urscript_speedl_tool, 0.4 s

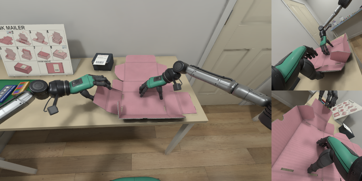R 88 495 404, -4 100 -4, -98 -3 17, 95, tips 15 -9 124, 21 102 126, 5 100 124, -12 101 122, -27 98 106. L -151 402 348, 50 82 26, -73 57 -38, 66, tips 15 -5 124, 21 -86 126, 4 -87 125, -12 -87 122, -28 -89 109. Base. Head -2 41. Camera 1290, 0 74 67, 100 0 0

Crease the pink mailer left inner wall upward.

speedl(in_tool([0.000, 0.000, 0.000, 0.00, 0.00, 0.00]), a=5) # right
rq_move(5) # right
set_thumb([0.001, 0.004, 0.001]) # right
set_index([0.000, 0.000, 0.000]) # right
set_middle([-0.004, 0.004, 0.003]) # right
set_ring([0.000, 0.000, 0.000]) # right
set_little([0.000, 0.000, 0.000]) # right
speedl(in_tool([0.025, -0.177, 0.068, -0.25, 0.01, 0.00]), a=5) # left
rq_move(86) # left
set_thumb([-0.001, -0.003, 0.000]) # left
set_index([0.000, 0.000, 0.000]) # left
set_middle([0.000, 0.000, 0.000]) # left
set_ring([0.000, 0.000, 0.000]) # left
set_little([0.000, 0.000, 0.000]) # left
set_base([0.000, 0.000, 0.000])
set_head([0.00, 0.00])
